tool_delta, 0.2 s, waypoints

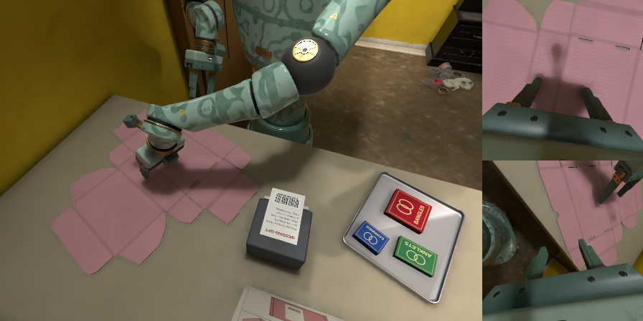R -143 461 607, -19 85 -50, -63 -49 -60, 60. L -247 514 368, -39 91 17, 62 12 78, 80. Base. Camera 546, -3 81 59, 100 3 0

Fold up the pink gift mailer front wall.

R500500500500500500500 L494502511500500500500 B500500500
